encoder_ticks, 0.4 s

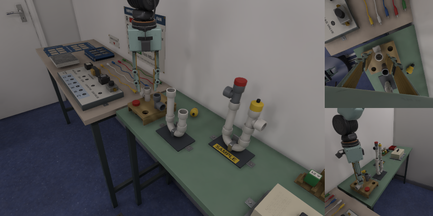R joints -8 55 86 0 39 -52, 907 130 119, 0 0 -100, 87 -50 0, 55. Torso joints 225. Camera 512 -493 517, 50 65 -58, 79 -61 1
1952,2668,3030,2046,2494,1461,55,225

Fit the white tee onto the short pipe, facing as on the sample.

1952,2675,3032,2046,2484,1461,54,225
